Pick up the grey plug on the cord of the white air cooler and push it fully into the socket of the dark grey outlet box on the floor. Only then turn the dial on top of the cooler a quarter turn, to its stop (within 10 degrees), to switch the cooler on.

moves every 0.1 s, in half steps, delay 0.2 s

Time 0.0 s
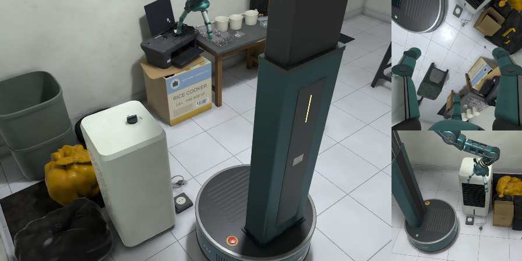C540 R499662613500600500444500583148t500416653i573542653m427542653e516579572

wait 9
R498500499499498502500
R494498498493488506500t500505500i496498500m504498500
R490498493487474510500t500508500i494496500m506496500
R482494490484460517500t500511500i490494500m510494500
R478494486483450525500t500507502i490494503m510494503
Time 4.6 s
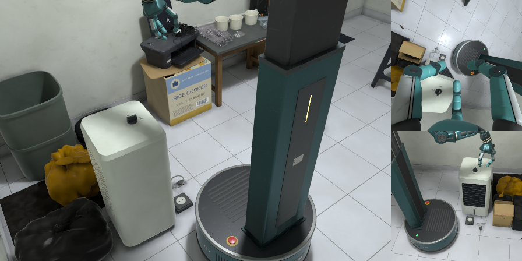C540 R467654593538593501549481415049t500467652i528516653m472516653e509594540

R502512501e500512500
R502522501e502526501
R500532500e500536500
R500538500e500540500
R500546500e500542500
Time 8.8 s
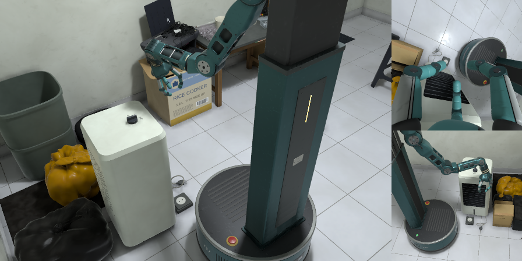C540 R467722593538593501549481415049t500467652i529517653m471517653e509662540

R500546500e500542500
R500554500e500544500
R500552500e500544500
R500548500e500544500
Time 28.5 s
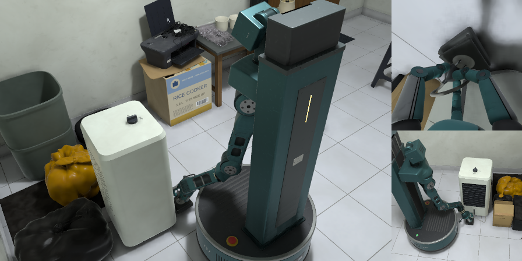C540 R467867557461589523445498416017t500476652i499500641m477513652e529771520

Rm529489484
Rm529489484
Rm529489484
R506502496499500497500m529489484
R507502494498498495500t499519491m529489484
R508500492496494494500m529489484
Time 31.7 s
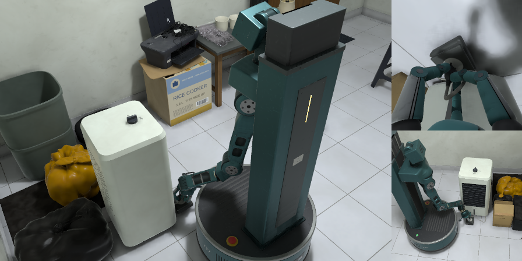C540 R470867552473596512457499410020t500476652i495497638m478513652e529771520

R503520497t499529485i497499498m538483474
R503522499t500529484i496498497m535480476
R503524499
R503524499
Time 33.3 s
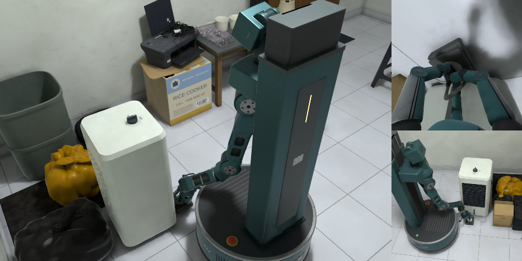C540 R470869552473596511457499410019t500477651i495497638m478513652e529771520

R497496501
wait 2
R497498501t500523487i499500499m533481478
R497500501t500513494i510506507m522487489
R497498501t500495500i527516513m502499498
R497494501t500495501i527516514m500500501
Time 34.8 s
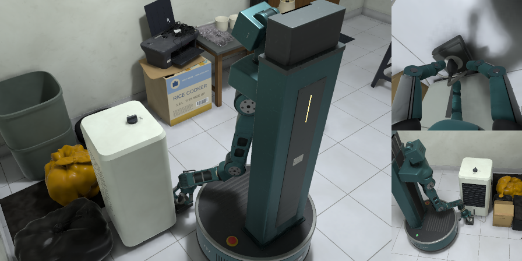C540 R471862552474596511457498410049t500466652i528516652m472516652e534772519

R503472497
hold
hold
hold
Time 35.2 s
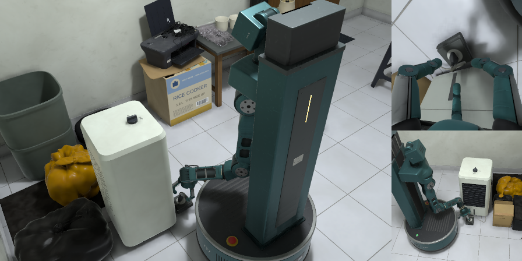C540 R472852551474596511457498410067t500458653i537521653m464521653e541773518

hold
R499496502
R500490500e498488499
R502484501e498480499
R500478500e497474501
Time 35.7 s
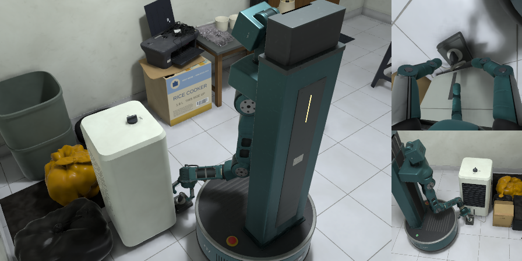C540 R472852551474596511457498410068t500457652i537521653m464521653e540773518

R500472500e498470499
R500464500e500462500
R500458500e500458500
R500452500e502458501
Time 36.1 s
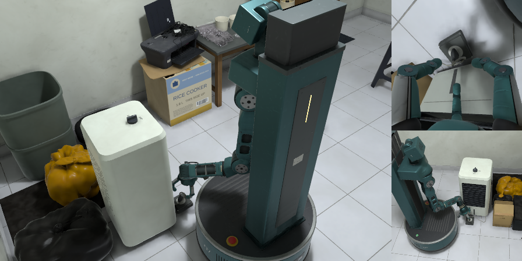C540 R472847551474596511457498410068t500457652i537521653m464521653e540768518

R500446500e504458500
R500450500e503458499
R500456500e500458500
R500460500e498458499
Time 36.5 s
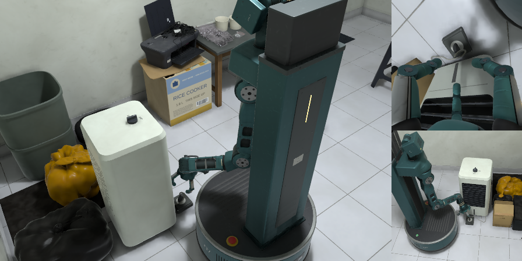C540 R472836551474596511457498410068t500457652i537521653m464521653e541759518

R500458500e498458499
R500458500e498456499
R500458500e498456499
R500456500e500456500
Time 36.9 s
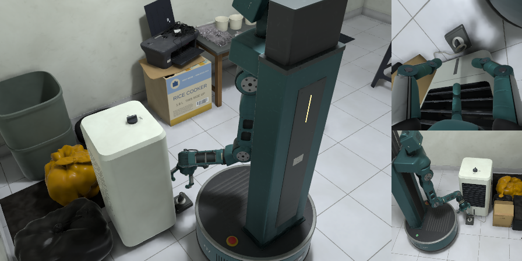C540 R472827551474596511457498410068t500457652i537521653m464521653e541750518

R500454500e500456500
R500456500e500456500
R500456500e500456500
R500456500e498456499
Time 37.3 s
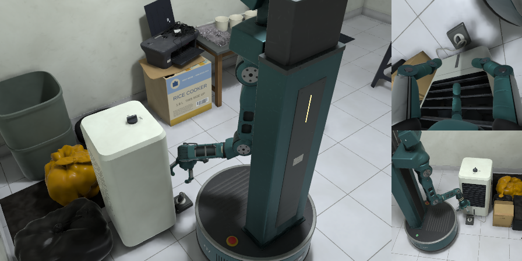C540 R472818551474596511457498410068t500457652i537521653m464521653e541741518

R500456500e500456500
R500458500e498456499
R500458500e498456499
R500456500e500456500
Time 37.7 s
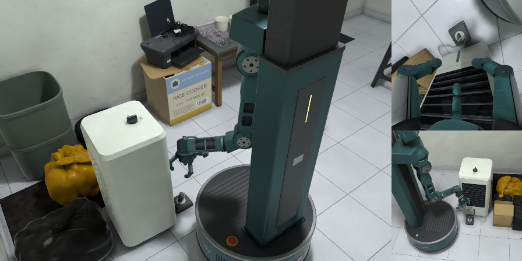C540 R472809551474596511457498410068t500457652i537521653m464521653e541731518

R500456500e500456500
R500454500e500456500
R500456500e500456500
R500454500e500456500
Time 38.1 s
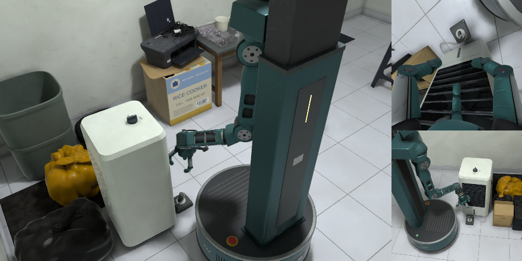C540 R473800551474596511457498410068t500457652i537521653m464521653e541722518

R500458500e498456499
R500456500e500456500
R500458500e498456499
R500456500e500456500
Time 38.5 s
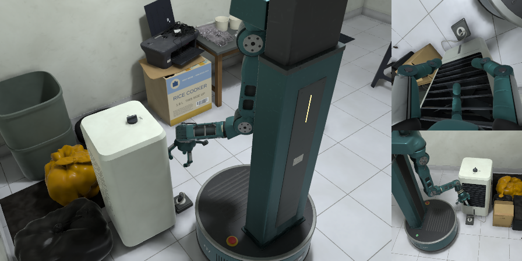C540 R472789551474596511457498410068t500457652i537521653m464521653e541711518

R500456500e500456500
R500456500e500456500
R500458500e498456499
R500456500e500456500
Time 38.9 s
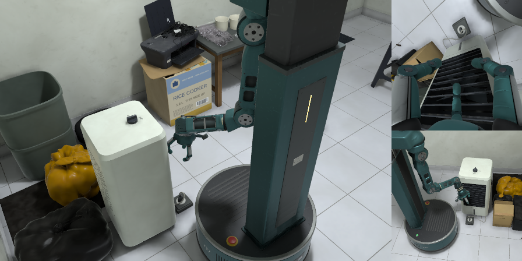C540 R472781551474596511457498410068t500457652i537521653m464521653e541704518

R500454500e500456500
R500456500e500456500
R500456500e500456500
R500456500e498456499
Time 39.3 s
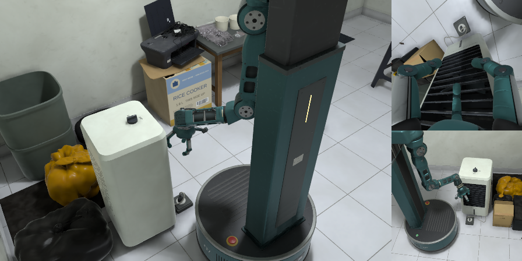C540 R473772551474596511457498410068t500457652i537521653m464521653e541694518

R500456500e500456500
R500458500e498456499
R500460500e497456501
R500466500e496456500
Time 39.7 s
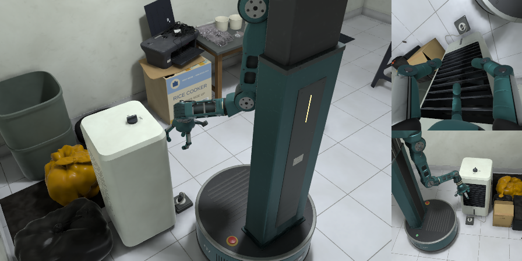C540 R472763551474596511457498410068t500457652i537521653m464521653e541685518

R500472500e496464500
R500480500e497476501
R500488500e500488500
R500494500
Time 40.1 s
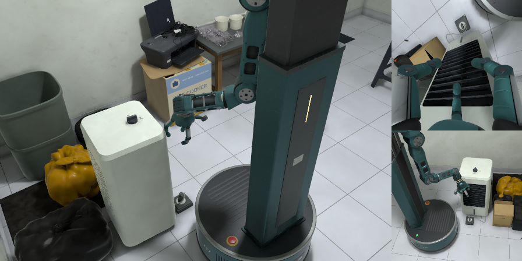C540 R472756551474596511457498410068t500457652i537521653m464521653e540676518

hold
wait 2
R492476514502504496500
R480452531503508493500t500501500i499499500m501499500
R469428543504512491500m500500499
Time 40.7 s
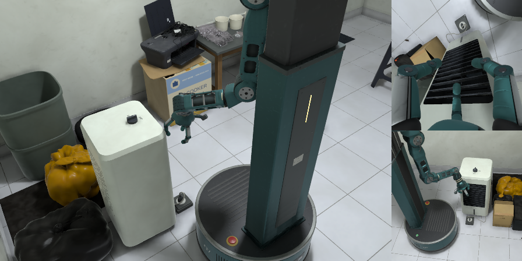C540 R472755551474596511457498410068t500457652i537521653m464521653e540675518

R464416550503516488500i499500500m501500500
R460408548502518486500t500501500
R455406544500518485500i499500500
R445410533498516484500t500504499i495497499m505497499
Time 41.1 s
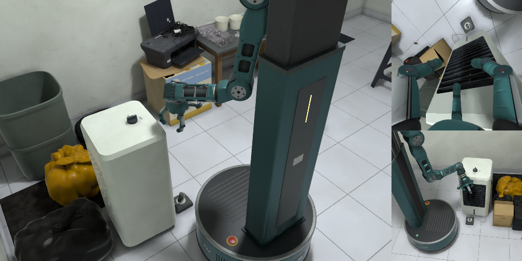C540 R466739560482597515448504414066t500458652i536521653m464521652e529673521

R431418519496514483500t500501500i499500500m501500500
R418432500494512484500t500504499i495497499m505497499
R406446480494510484500t500500501i501500500m499501500
R407464458493506486500
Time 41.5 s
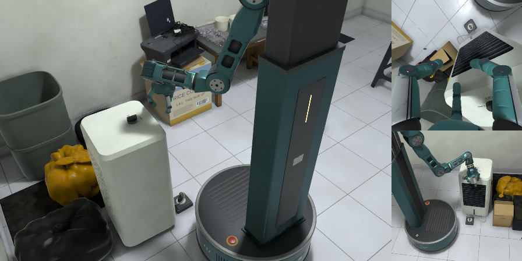C540 R456723566493599515441508420061t500461652i534519652m467519652e513669525

R411474443491504485500i501501501
R426482428490504487500
R438486420490504487500
R462492425491502490500
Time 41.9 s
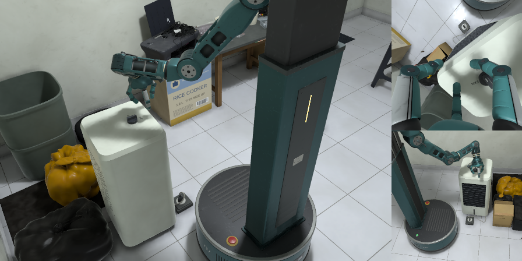C540 R436714556506599509437511423062t500461653i534520652m466519652e483650526

R478490439492502492500
R494496463493502495500
hold
R501502498
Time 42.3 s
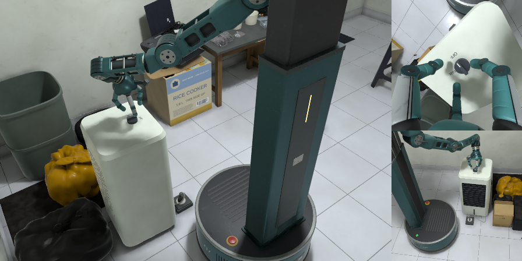C540 R429712543513599504437511423062t500461653i534520653m466520652e473639522

R500500500500500500500
R500500500
hold
hold
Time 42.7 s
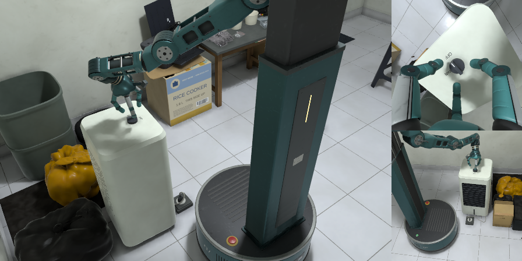C540 R428712541514599502436511424062t500461653i534520653m466520652e472636522

R499514502500506504500
R497532503499510513500
R497542503497512516500
R497542503497512516500
R497534503499512513500
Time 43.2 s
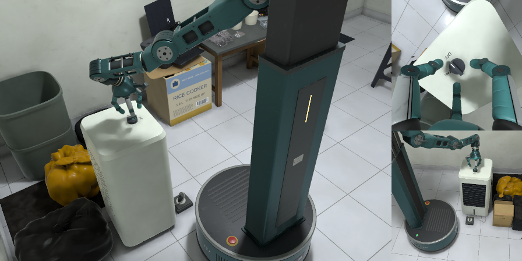C540 R428715541510599502433508426062t500461653i534520653m466520652e472637522

R498526504499508508500
R497516501
hold
R498502499
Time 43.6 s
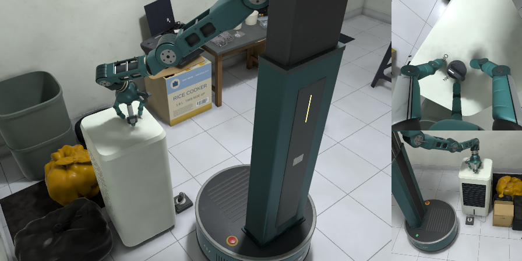C540 R427723542501600500427501431062t500461653i534520653m466520652e474640524

hold
hold
Rt500503500i498499500m501500501
Rt500506500i495497500m503498501
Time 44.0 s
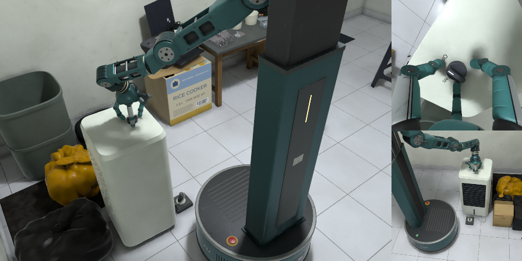C540 R427724542501600500427500431062t500461653i534520653m466520652e473638524

Rm504498500
Rt500506500i495497500m505497500
Rt500506500i495497500m505497500
Rt500506500i495497500
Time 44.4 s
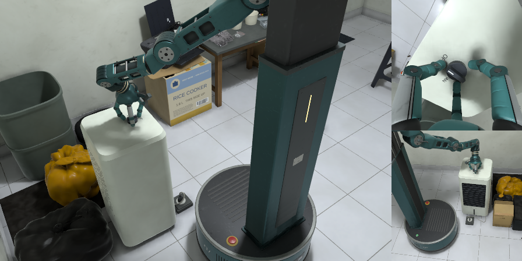C540 R427724542501600500427500431053t500466653i530517653m469518653e473638524

Rt500506500i495497500m505497500
Rt500503500i495497500m505497500
Rt500501500i499499500m505497500
R500500500t500500499m505497500
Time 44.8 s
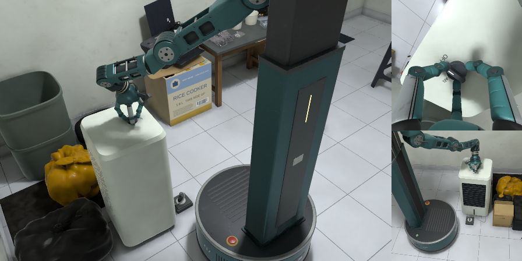C540 R427724542501600500427501431041t500472653i525514653m474515653e473638524

Rt500506498i493496497m505497498
Rt500512496i487492495m510494496
Rt500513496i485491494m511493495
R500500500499482502500i486492494m511493495
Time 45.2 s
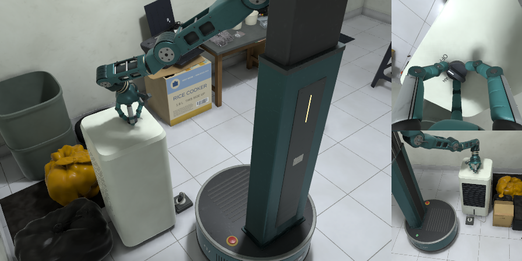C540 R427724542501600500427500431039t500472653i524514653m476514653e473638524

R500500500499458502500
R500500500500430500500i486491494m512493495
R500500500500410500500i487492494m511493495
R500500500502398501500i486491494m512493495
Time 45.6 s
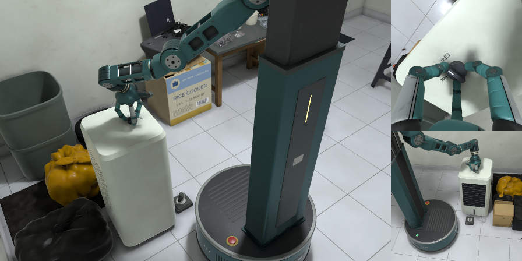C540 R427724542500600499442500419037t500473653i524514653m477513653e478645523

R500500500501392503500t500513495i484490493m514492494
R500500500500394500500t500514495i483489492m515491493
R500500500500400500500t500515494i482489491m516491492
R500500500500414500500
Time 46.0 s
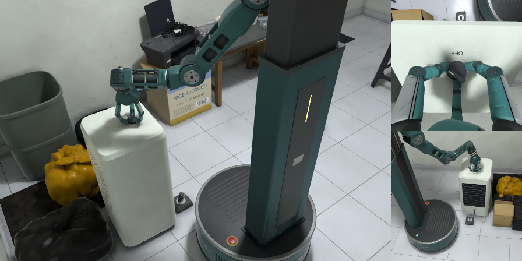C540 R427724542500600500512500401037t500473653i523514653m477513653e493658520

R500500500499428502500i482489491
R500500500499446502500
R500498500500462500500
R499498502500480500500t500513495i484490493m514492493
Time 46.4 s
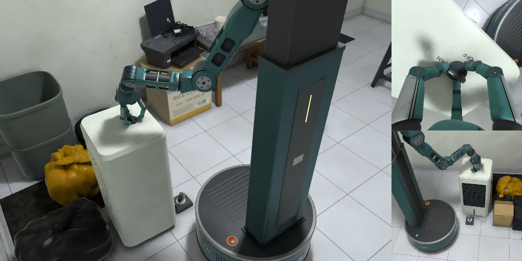C540 R427724542500600500565500424037t500473653i523514653m477513652e503665521

R499500502500492500500t500514495i483489493m515491493
Rt500515494i482489491m516491492
Rm517490492
hold
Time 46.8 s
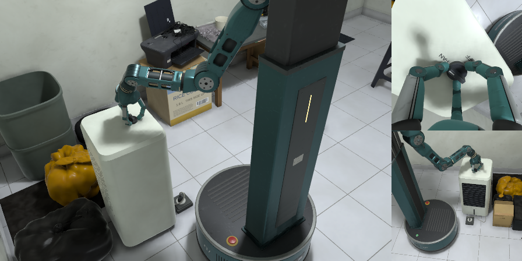C540 R427724542500600500574500433037t500474653i523514653m477514652e505666522

R500498500
hold
hold
hold
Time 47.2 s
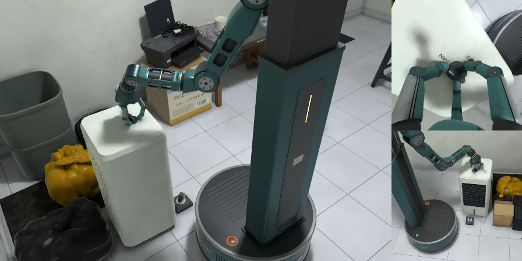C540 R427724542500600500574500432037t500474653i523513653m477514652e505666522

hold
hold
hold
hold
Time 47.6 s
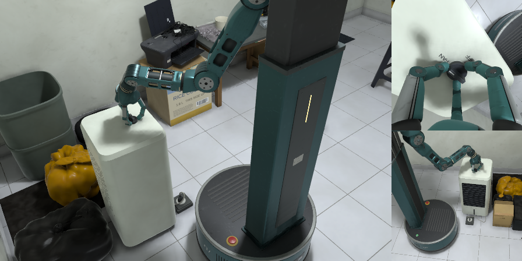C540 R427724542500600500574500432037t500474653i523513653m477514652e505666522

hold
hold
hold
hold
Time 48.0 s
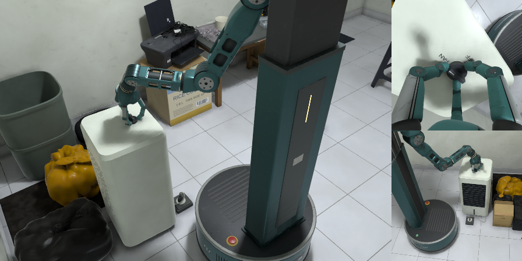C540 R427724542500600500574500432037t500474653i523513653m477514652e505666522

Rt500511496i487492494m513493494
Rt500504499i495497499m505497499
Rt500499500i501500500m499500500
Rt500499500
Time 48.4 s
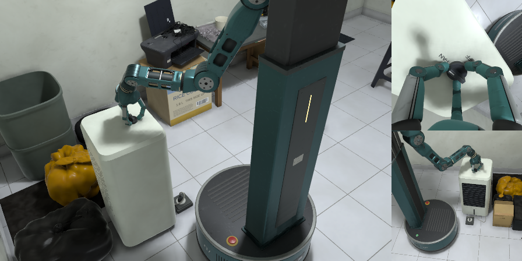C540 R427724542500600500574500432037t500474653i523514653m476514652e505666522

Rt500498500i501501500m499501500
Rt500498500i501501500m498501500
Rt500494499i504503499m495503499
Rt500492499i508504499m493504499
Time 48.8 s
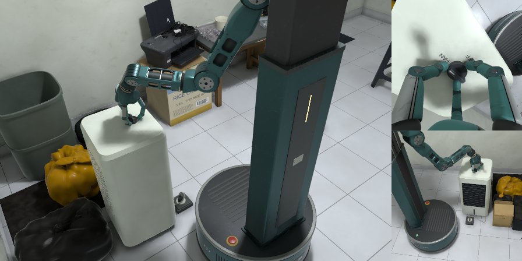C540 R427724542500600500574500433042t500471653i526515653m475515653e505666522

Rt500493500i506504500
Ri504502500m497502500
R500498500t500497500i502501500m498501500
R503480499500502504500t500493500i506504500m494504501
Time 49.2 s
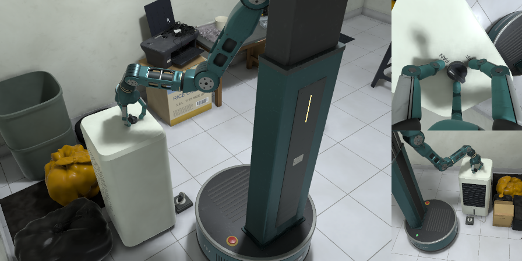C540 R427724542500600500574500433056t500464652i532518653m468518652e505666522

R504456500502504512500t500498500i502501500m498501501
R510434498501506518500t500494500i506503500m494504500
R513422495502506520500t500498500i502501500m498501500
R520418493502506520500t500492500i507504500m493504500
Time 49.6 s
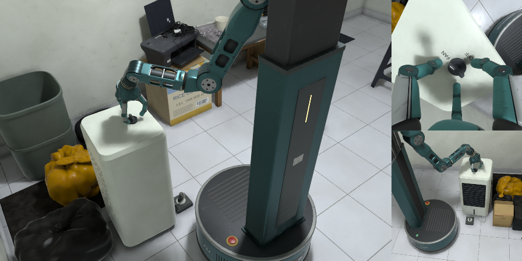C540 R427718542495600501573504432065t500459653i535520653m465520653e508667521

R525420493500506520500t500498500i502501500m498501500
R523434492499504517500t500494500i506503500m494503500
R518454494500502511500t500493500i507504500m493504500
R510476496
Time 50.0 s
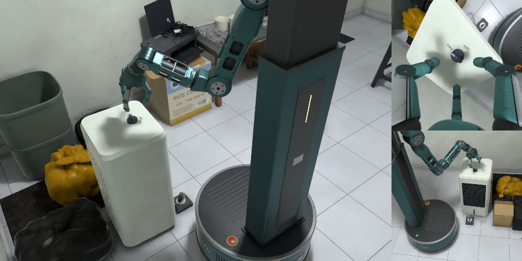C540 R431701540480598502568516429076t500453653i540523653m460523653e516670520

R503492499499500502500
hold
hold
hold
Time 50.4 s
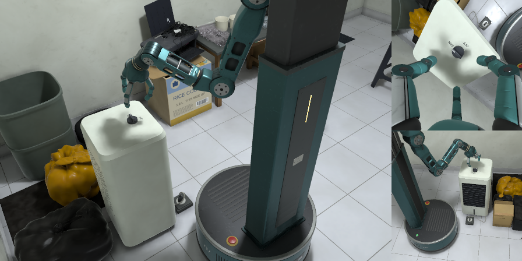C540 R433696540476597502567519429090t500447653i546527653m454527653e518671520

hold
hold
hold
hold
